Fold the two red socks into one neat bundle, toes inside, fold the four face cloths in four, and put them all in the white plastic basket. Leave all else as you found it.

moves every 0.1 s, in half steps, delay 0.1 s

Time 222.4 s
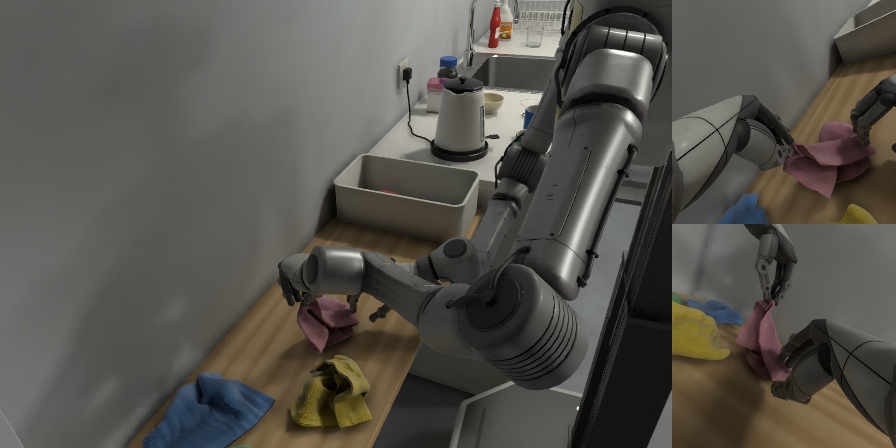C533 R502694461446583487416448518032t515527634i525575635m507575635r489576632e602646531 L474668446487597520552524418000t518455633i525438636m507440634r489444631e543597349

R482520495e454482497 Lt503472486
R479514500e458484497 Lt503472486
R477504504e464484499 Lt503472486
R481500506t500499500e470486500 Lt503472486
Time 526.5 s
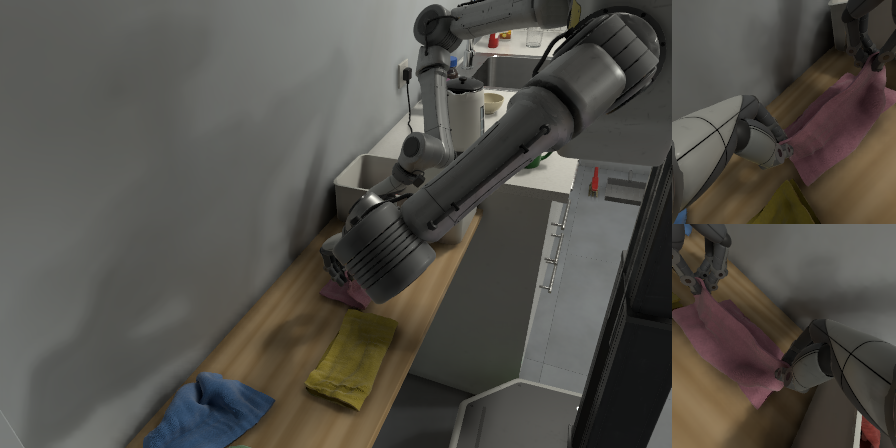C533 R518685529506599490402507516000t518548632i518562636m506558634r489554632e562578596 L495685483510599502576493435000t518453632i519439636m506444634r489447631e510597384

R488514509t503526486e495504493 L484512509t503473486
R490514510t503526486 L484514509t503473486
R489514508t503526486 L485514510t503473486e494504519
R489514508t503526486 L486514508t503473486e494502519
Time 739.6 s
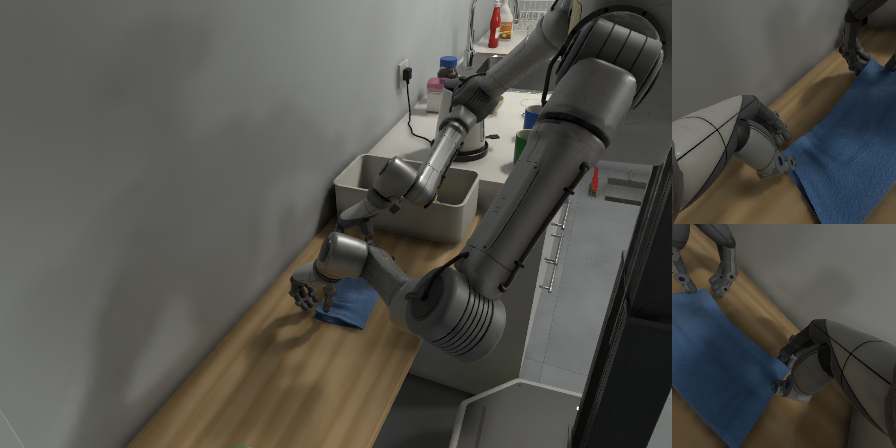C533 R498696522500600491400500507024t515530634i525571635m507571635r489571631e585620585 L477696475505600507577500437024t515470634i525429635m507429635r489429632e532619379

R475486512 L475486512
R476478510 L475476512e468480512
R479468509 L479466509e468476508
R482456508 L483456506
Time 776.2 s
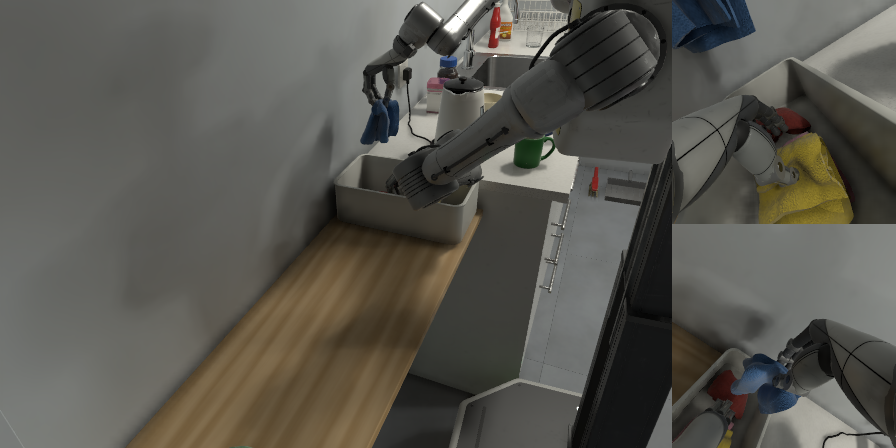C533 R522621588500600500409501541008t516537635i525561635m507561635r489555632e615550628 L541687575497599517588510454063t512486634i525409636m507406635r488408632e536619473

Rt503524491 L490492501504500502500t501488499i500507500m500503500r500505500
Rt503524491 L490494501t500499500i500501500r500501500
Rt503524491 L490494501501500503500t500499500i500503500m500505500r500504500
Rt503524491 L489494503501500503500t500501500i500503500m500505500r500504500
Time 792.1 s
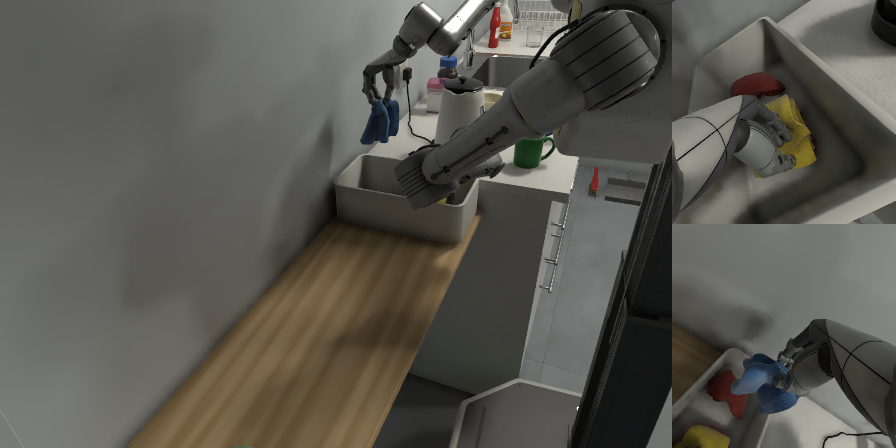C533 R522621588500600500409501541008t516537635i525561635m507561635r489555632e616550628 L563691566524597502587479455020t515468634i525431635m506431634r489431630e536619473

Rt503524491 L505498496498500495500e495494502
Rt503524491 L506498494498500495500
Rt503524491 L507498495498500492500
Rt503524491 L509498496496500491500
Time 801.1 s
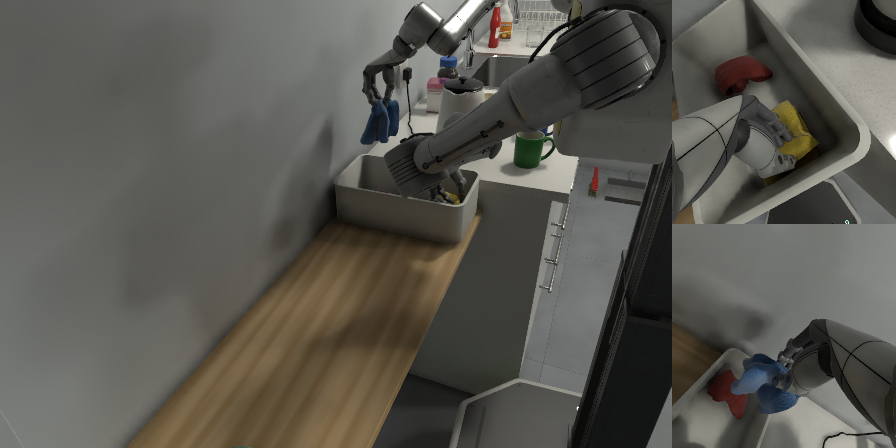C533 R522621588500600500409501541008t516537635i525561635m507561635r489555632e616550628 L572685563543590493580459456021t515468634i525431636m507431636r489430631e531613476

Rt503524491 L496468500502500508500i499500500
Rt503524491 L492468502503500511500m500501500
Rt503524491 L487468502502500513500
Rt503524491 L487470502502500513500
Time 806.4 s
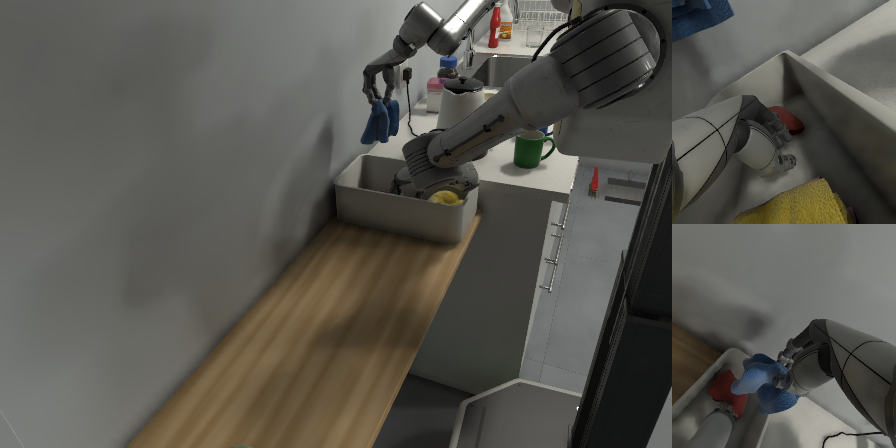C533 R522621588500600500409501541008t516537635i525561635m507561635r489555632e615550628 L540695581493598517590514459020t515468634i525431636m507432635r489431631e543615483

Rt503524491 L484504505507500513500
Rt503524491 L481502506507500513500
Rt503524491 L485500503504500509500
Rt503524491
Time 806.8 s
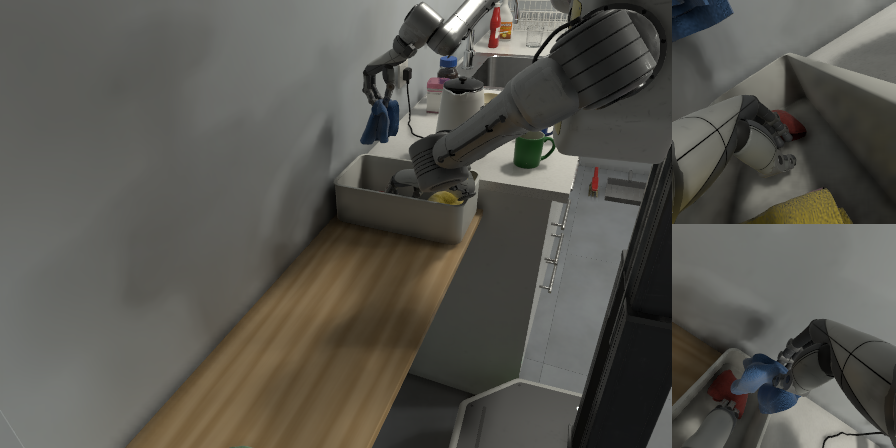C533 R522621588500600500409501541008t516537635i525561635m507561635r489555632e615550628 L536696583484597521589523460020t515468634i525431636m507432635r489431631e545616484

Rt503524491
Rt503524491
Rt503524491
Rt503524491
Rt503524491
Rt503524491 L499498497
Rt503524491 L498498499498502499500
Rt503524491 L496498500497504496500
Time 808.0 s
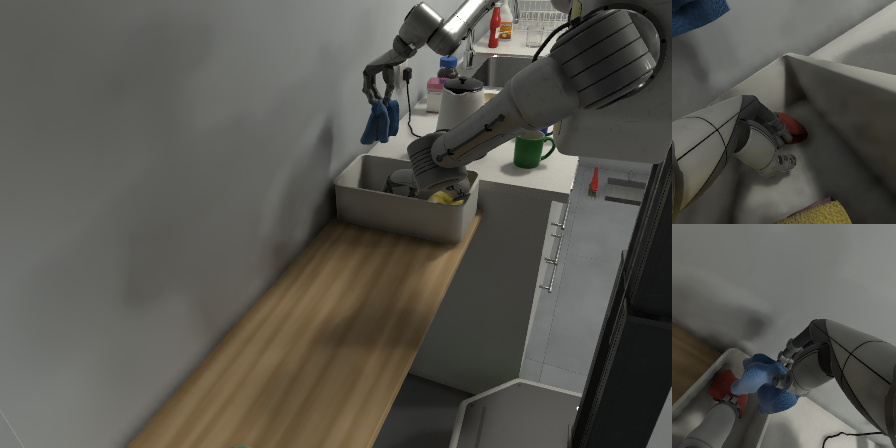C533 R521621588500600500409501541008t516537635i525561635m507561635r489555632e615550628 L534696583488597519588520457020t515468634i525431636m507432635r489431631e543615483

Rt503524491 L487498499497502494500
Rt503524491 L486498501498502495500
Rt503524491 L484498500
Rt503524491 L486498501499500497500
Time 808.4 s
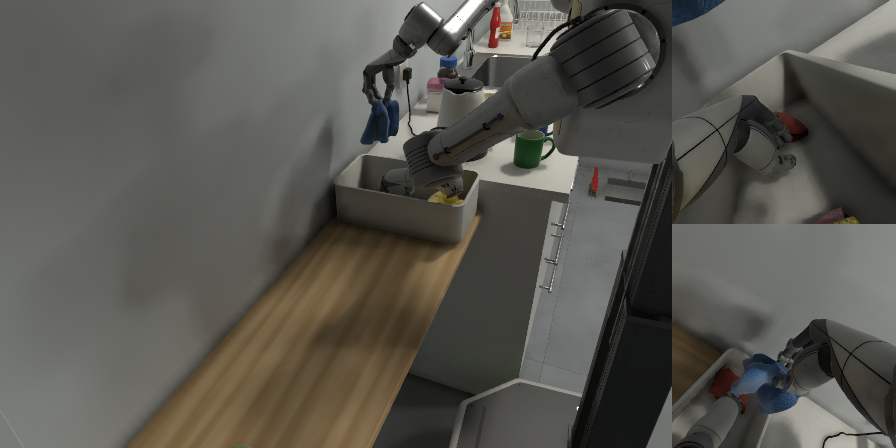C533 R522621588500600500409500541008t516537635i525561635m507561635r489555632e615550628 L531696584492598518588515454020t515468634i525431636m507432635r489431631e541614483

Rt503524491 L484498500499500497500
Rt503524491 L484496500499500497500
Rt503524491 L486496501499500497500
Rt503524491 L488496500
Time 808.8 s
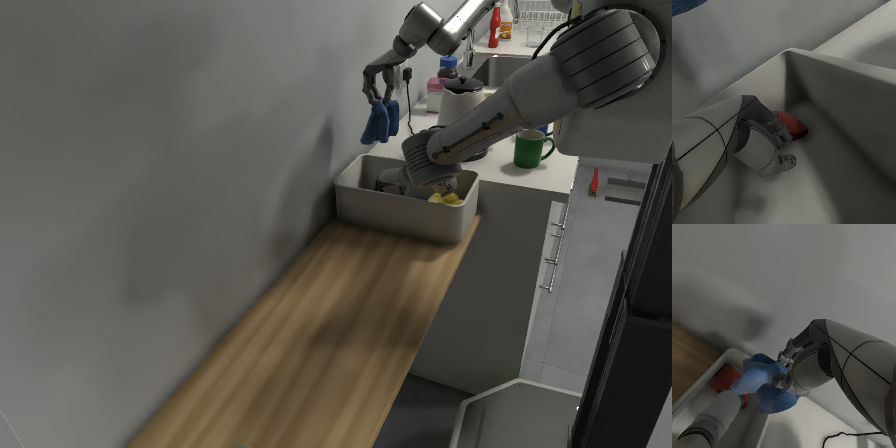C533 R522621588500600500409501541008t516537635i525561635m507561635r489555632e615550628 L527696584494598517588513454020t515468634i525431636m507432635r489431631e541613484

Rt503524491 L491498500
Rt503524491 L495498497
Rt503524491
Rt503524491
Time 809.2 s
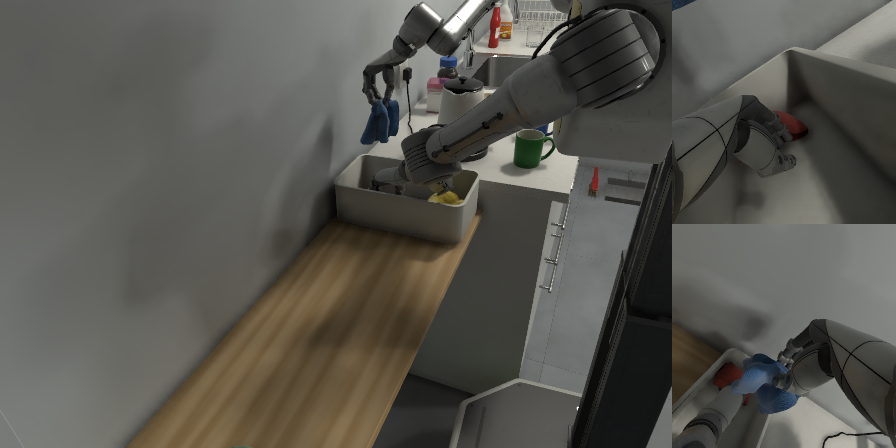C533 R522621588500600500409501541008t516537635i525561635m507561635r489555632e615550628 L525696585495598517588513454020t515468634i525431636m507432635r489431631e541613484

Rt503524491
Rt503524491
Rt503524491
Rt503524491
Rt503524491
Rt503524491
Rt503524491
Rt503524491
Rt503524491
Rt503524491
Rt503524491
Rt503524491
Rt503524491
Rt503524491
Rt503524491
Rt503524491
Rt503524491
Rt503524491
Rt503524491
Rt503524491
Rt503524491
Rt503524491
Rt503524491
Rt503524491
Rt503524491
Rt503524491
Rt503524491
Rt503524491
Rt503524491 L505496496
Rt503524491 L515492490496500498500
Rt503524491 L526486482495500497500
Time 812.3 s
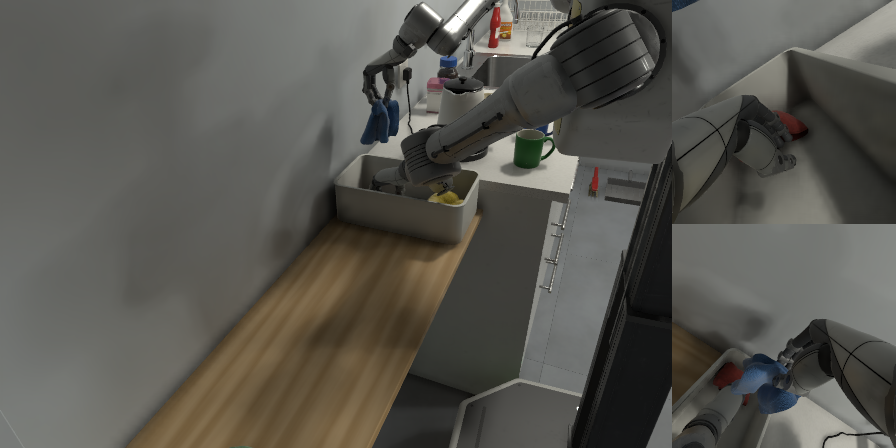C533 R521621588500600500409501541008t516537635i525561635m507561635r489555632e615550628 L527696584495599516588512454020t515468634i525431636m507432635r489431631e540613483

Rt503524491 L536478476494500494500
Rt503524491 L541466470492500493500
Rt503524491 L544450469490498492500
Rt503524491 L542438469489498492500e467478493
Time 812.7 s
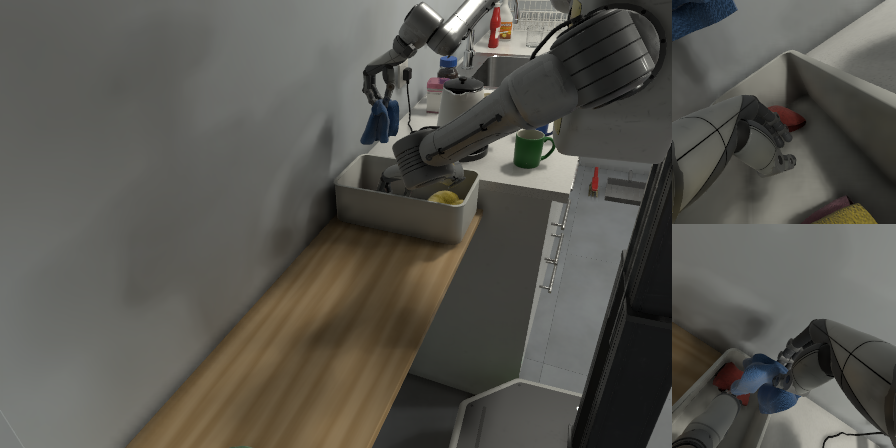C533 R521621588500600500409501541008t516537635i525561635m507561635r489555632e616550628 L535689579499599511589506454020t515468634i525431636m507432635r489431631e535612480

Rt503524491 L540430469490498492500e466474495
Rt503524491 L533426468492496493500e469474494
Rt503524491 L528422465492496493500e461458501
Rt503524491 L525422463493496496500e459448505
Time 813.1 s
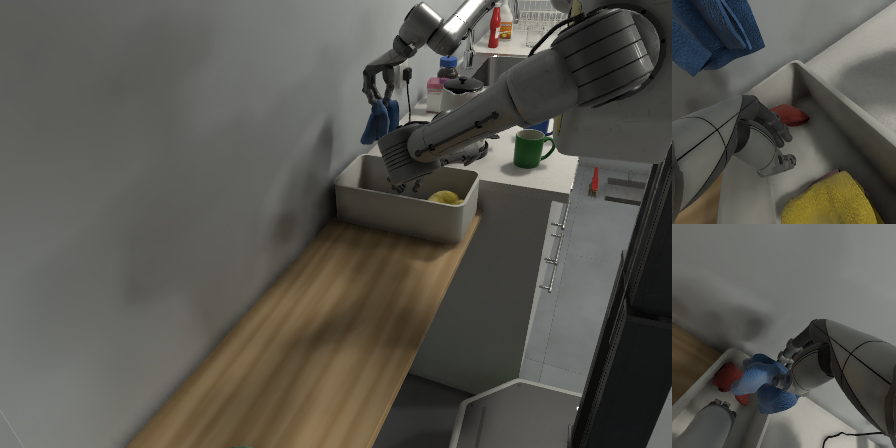C533 R522621588500600500409501541008t516537635i525561635m507561635r489555632e616550628 L542674572504600506590499456020t515468634i525431636m507432635r489431631e527606478

Rt503524491 L519426458492496498500e464458499
Rt503524491 L511432456494496499500e469472490
Rt503524491 L498442449493496501500
Rt503524491 L489450441493496501500t500502500i500498500m500497500r500497500
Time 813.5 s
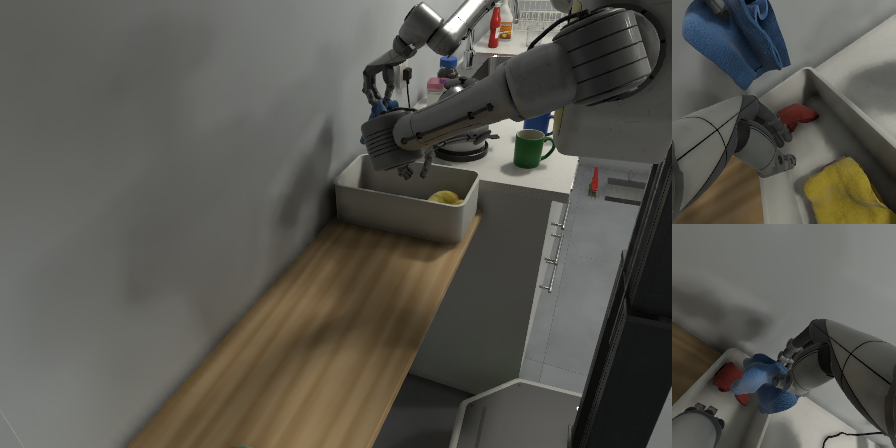C533 R522621588500600500409501541008t516537635i525561635m507561635r489555632e616550628 L544661563504600502591497459020t515468634i525431636m507432635r489431631e519599475

Rt503524491 L480454432495496502500i500497500
Rt503524491 L475460425495496502500i500498500e459484450
Rt503524491 L474470419t499503500i500497500m500497500r500497500e460486444
Rt503524491 L474480419497498501500e461490438
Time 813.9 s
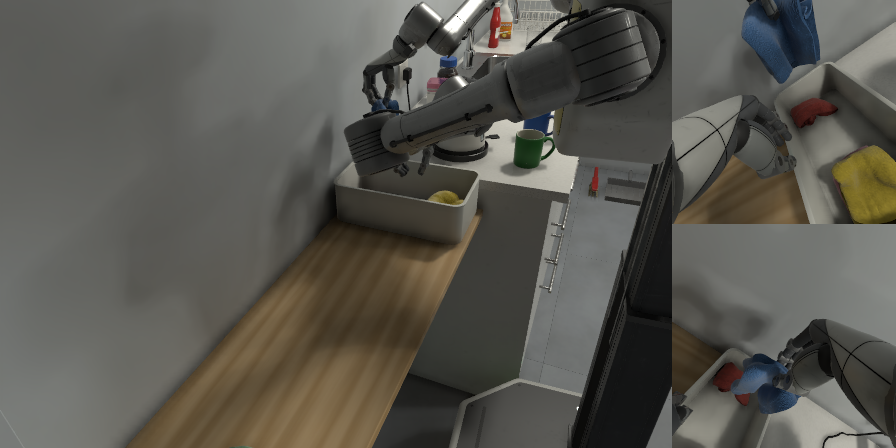C533 R521621588500600500409501541008t516537635i525561635m507561635r489555632e616550628 L539653549503600499592497461025t515470634i525429636m507428635r489428631e511597465

Rt503524491 L471490420e465494435
Rt503524491 L470494422i500499500m500499500r500499500e469492433
Rt503524491 L470496422t499504500i500496500m500496500r500496500e471490429
Rt503524491 L472498423
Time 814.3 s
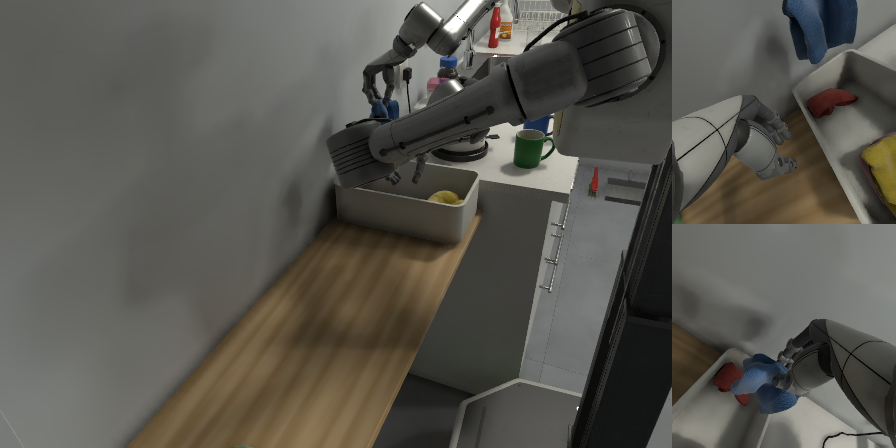C533 R521621588500600500409500541008t516537635i525561635m507561635r489555632e616550628 L533651535503600499592497462029t515472634i525427636m507426636r489426631e505596454

Rt503524491 L470498422499500502500
Rt503524491 L471496420t500501500e479488422
Rt503524491 L471498420t499503500i500497500m500497500r500497500e480482420
Rt503524491 L471498420499500502500e484482416
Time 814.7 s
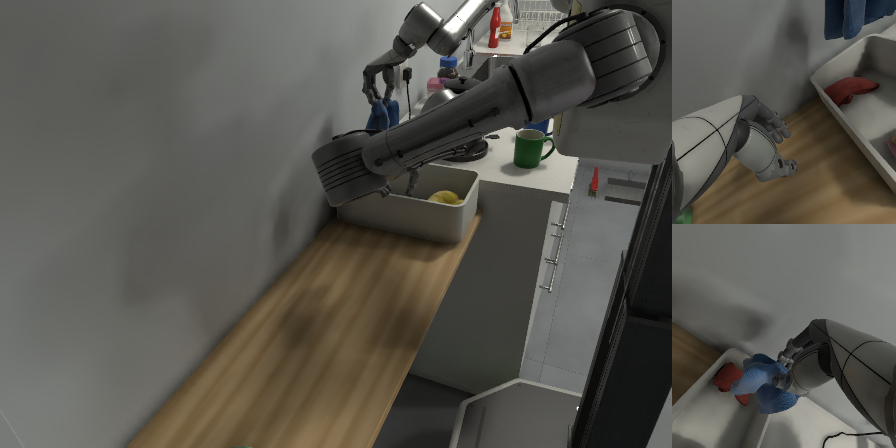C533 R521621588500600500409501541008t516537635i525561635m507561635r489555632e616550628 L526651517502600499592498462037t514476634i525423636m507422636r489422631e499593434

Rt503524491 L471498420e488480414
Rt503524491 L471498420e493478414
Rt503524491 L471498420t499504500i500496500m500496500r500496500e496476411
Rt503524491 L471498420501498503500e498472408
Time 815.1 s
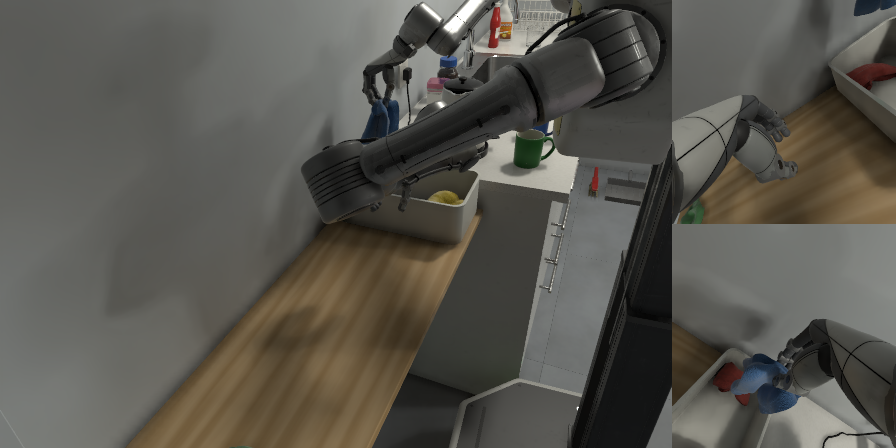C533 R522621588500600500409501541008t516537635i525561635m507561635r489555632e616550628 L519650501501600499592498462043t514479634i525420636m507419636r489419631e497589415

Rt503524491 L469498419e504470409
Rt503524491 L471500420e509468409
Rt503524491 L471500420500500500500e514464407
Rt503524491 L471498420e519460408
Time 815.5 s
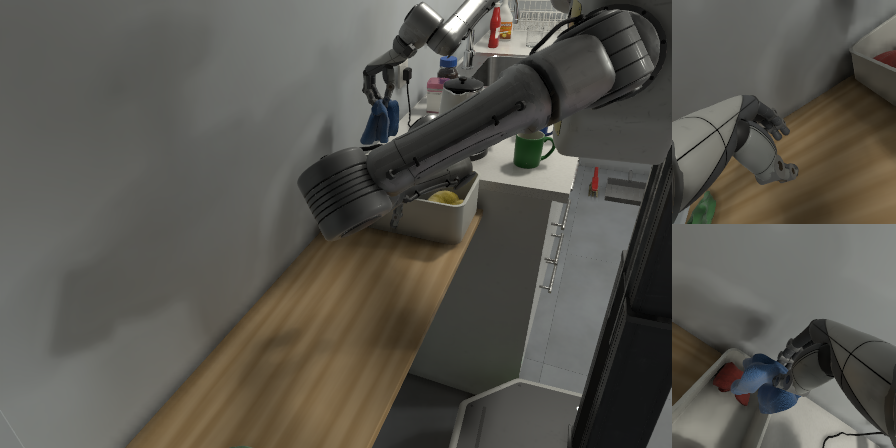C533 R521621588500600500409501541008t516537635i525561635m507561635r489555632e616550628 L512650484500600500593500462049t513482634i525417636m507416636r489416631e499583396

Rt503524491 L470498422e524460411
Rt503524491 L470500422e528456412
Rt503524491 L473502421e532454417
Rt503524491 L472500423e536456422
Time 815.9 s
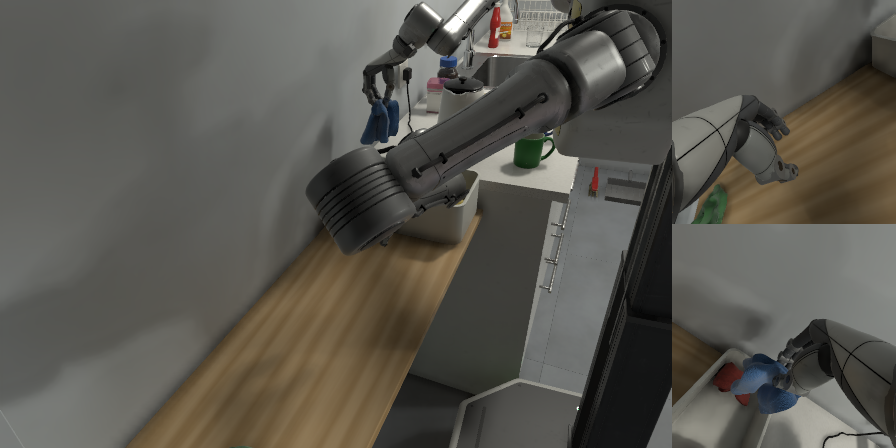C533 R521621587500600500409501541008t516537635i525561635m507561635r489555632e616550628 L506651468500600500592500462049t513482634i525417636m507416636r489416631e505574377

Rt503524491 L472502423e539454425
Rt503524491 L470504422e540452431
Rt503524491 L470504422e542450436
Rt503524491 L472504423e544454440
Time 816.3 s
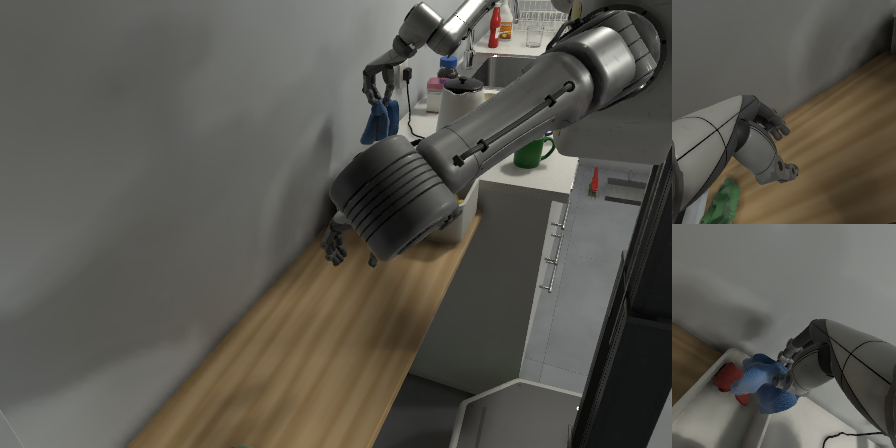C533 R521621587501600500409501541008t516537635i525561635m507561635r489555632e616550628 L499652452500600500592500462049t513482634i525417636m507416636r489416631e513564362

Rt503524491 L472504423e544456449
Rt503524491 L472506423e542460457
Rt503524491 L472506423e539460462
Rt503524491 L472506423
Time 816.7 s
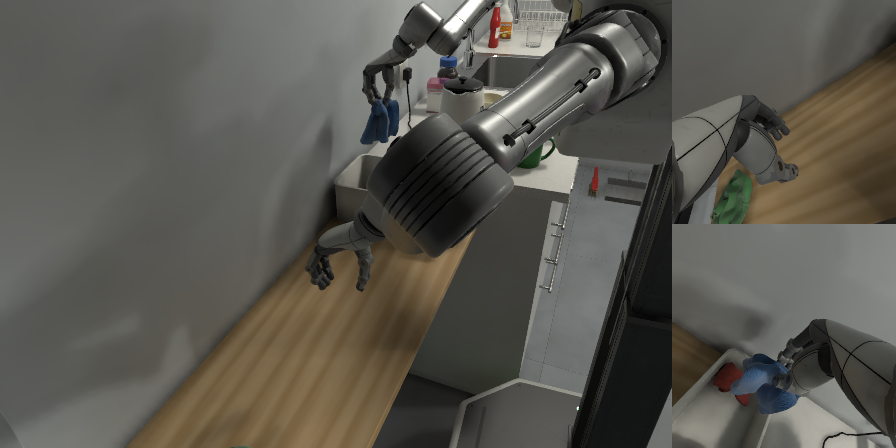C533 R521621587501600500409501541008t516537635i525561635m507561635r489555632e616550628 L493653436500600500593500462049t513482634i525417636m507416636r489416631e523555352

Rt503524491 L472506423
Rt503524491 L472508423
Rt503524491 L472508423
Rt503524491 L472508423
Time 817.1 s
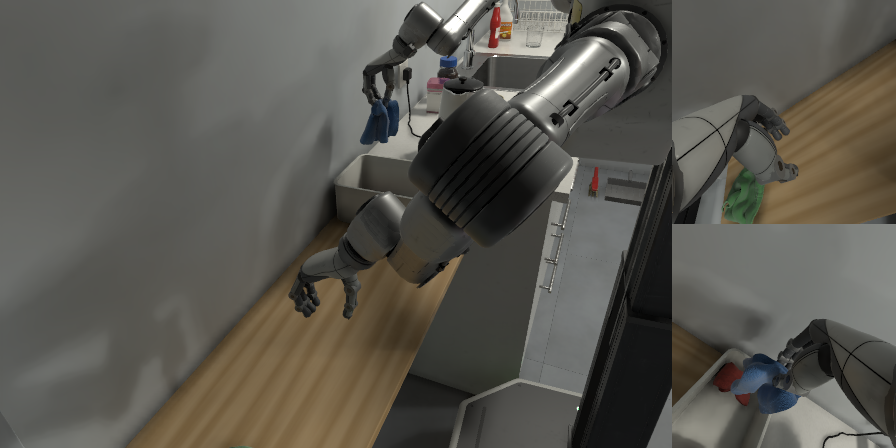C533 R521621587500600500409500541008t516537635i525561635m507561635r489555632e616550628 L486655420500600500592500462049t513482634i525417636m507416636r489416631e531548345

Rt503524491 L472508423
Rt503524491 L471508427
Rt503524491 L474508431
Rt503524491 L478508440
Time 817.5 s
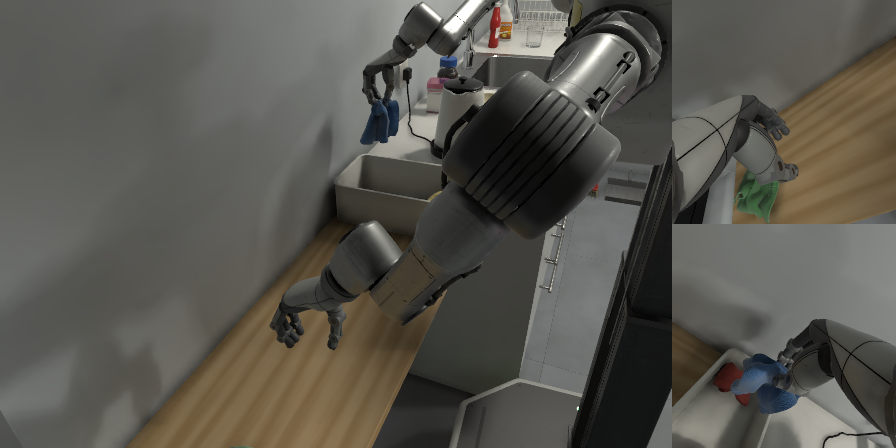C533 R521621587501600500409501541008t516537635i525561635m507561635r489555632e616550628 L480657405500600500592500462049t513482634i525417636m507416636r489416631e536545342

Rt503524491 L485506453
Rt503524491 L490502469
Rt503524491 L496500486
Rt503524491
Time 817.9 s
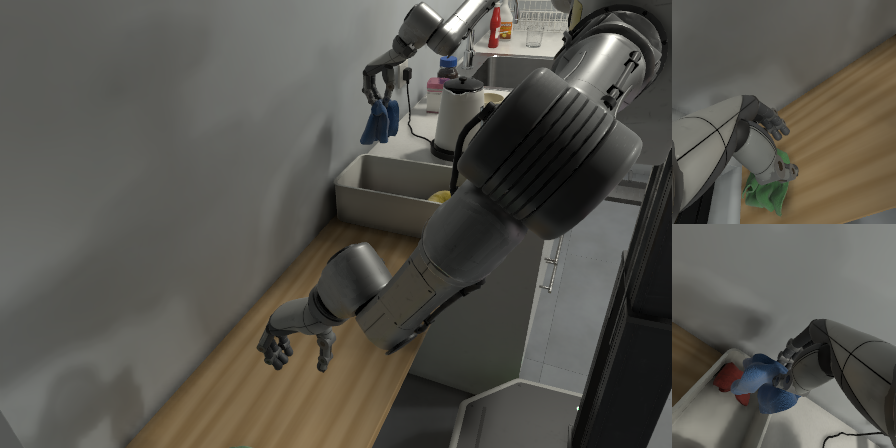C533 R521621587501600500409501541008t516537635i525561635m507561635r489555632e616550628 L477658397500600500593500462049t513482634i525417636m507416636r489416631e538544341

Rt503524491
Rt503524491
Rt503524491
Rt503524491
Rt503524491 L504498502
Rt503524491
Rt503524491 L504498502
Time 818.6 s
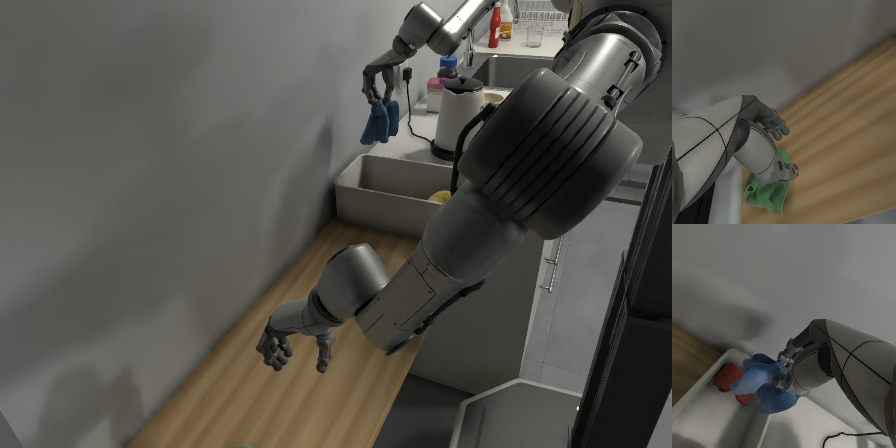C533 R521621587501600500409501541008t516537635i525561635m507561635r489555632e616550628 L477658398500600500593500462049t513482634i525417636m507416636r489416631e538544341

Rt503524491
Rt503524491
Rt503524491
R502502501499500502500t503524491
R500510500t503524491
R497518501t503524491
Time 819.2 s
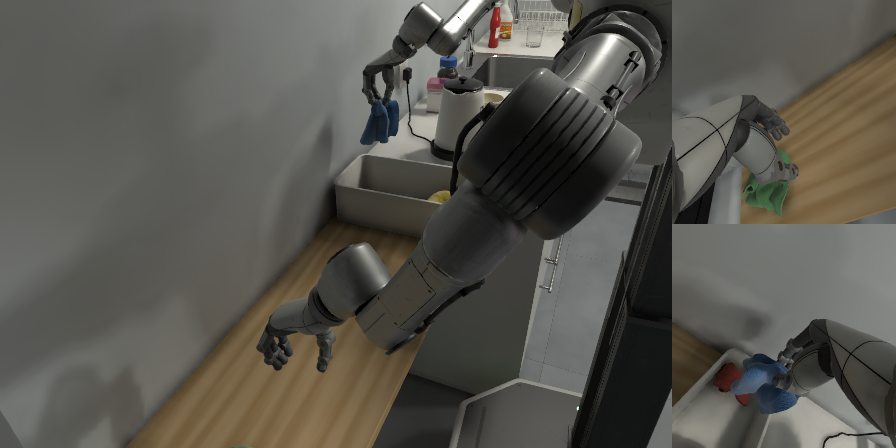C533 R521621587500600500409500541008t516537635i525561635m507561635r489555632e616550628 L477658398500600500593500462049t513482634i525417636m507416636r489416631e538544341

R496526503t503524491
R496532503502500501500t503524491
R495536502501502503500t503524491
R493538501501502503500t503524491
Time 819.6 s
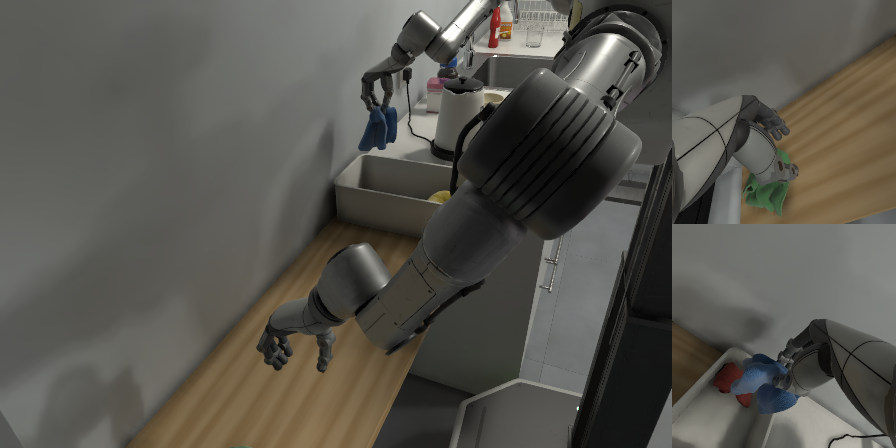C533 R520627587500600500409500542008t516537635i525561635m507561635r489555632e614556628 L477658398500600500593500462049t513482634i525417636m507416636r489416631e538544341

R494540503501502503500t503524491
R495538502503500504500t503524491e489526496
R495538502502500505500t503524491e487524495
R495538502502500505500t503524491e491530495 Le494498503
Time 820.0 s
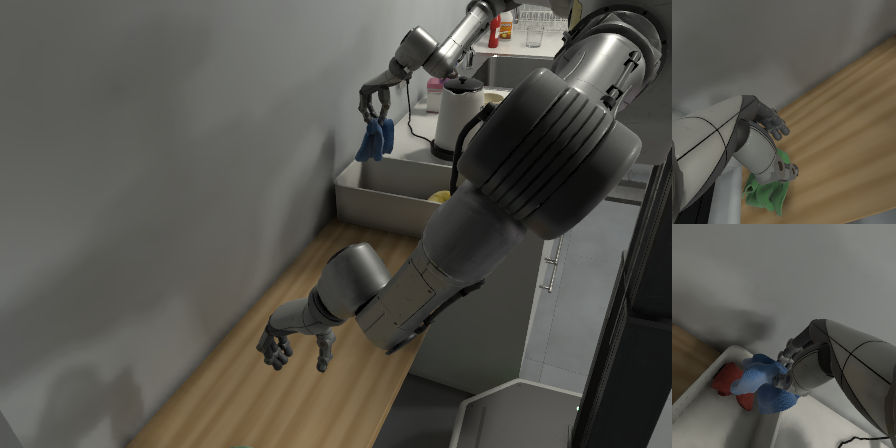C533 R518636588498600501410497542008t516537635i525561635m507562635r489555632e612561627 L477658398500600500593500462049t513482634i525417636m507416636r489416631e538544341

R495538502502500505500t503524491
R496540503502500505500t503524491
R496542503503500506500t503524491
R497540501504500509500t503524491
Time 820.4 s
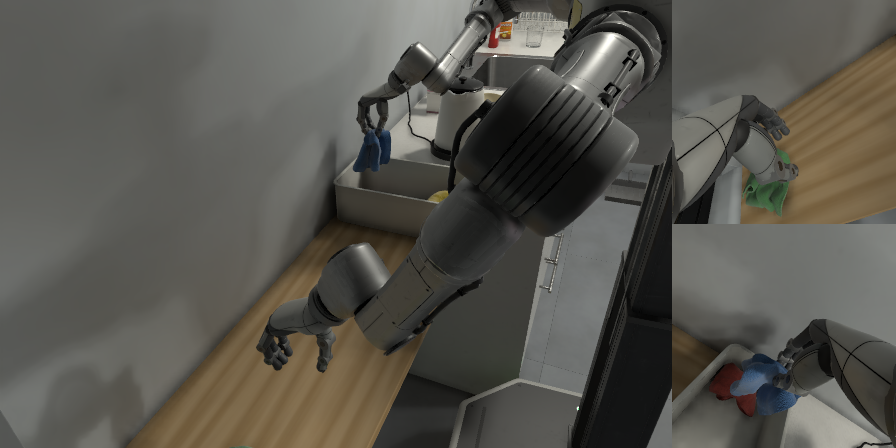C533 R516644588494600502410494543008t516537635i525561635m507562636r489555632e611569626 L477658398500600500593500462049t513482634i525417636m507416636r489416631e538544341

R498540499504500509500t503524492
R497540501505500512500t503524492
R495536502507500513500t503523492e500538491
R495534502506500515500t503523491
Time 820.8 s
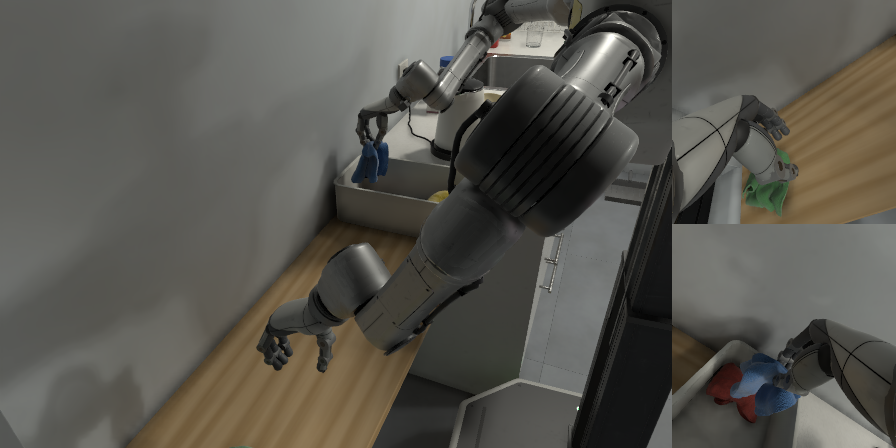C533 R514653588487599506411486542008t516538635i525562636m507562636r489555632e612578624 L477658398500600500593500462049t513482634i525417636m507416636r489416631e538544341

R494530503506500515500t503523491
R493526505506500515500t503523491
R490522506506500517500t502522491
R490520506506500517500t502522492
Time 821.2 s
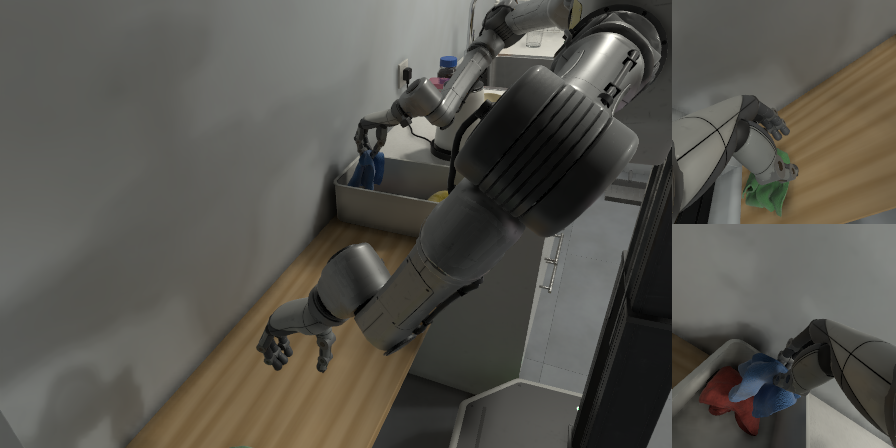C533 R512659589478597511412475542008t517539635i525563636m507563636r489555632e613586622 L477658398500600500593500462049t513482634i525417636m507416636r489416631e538544341

R490516506507500516500t502522492
R493510505506500515500t502522492
R496508503505500512500t502522492
R498502504t502522492
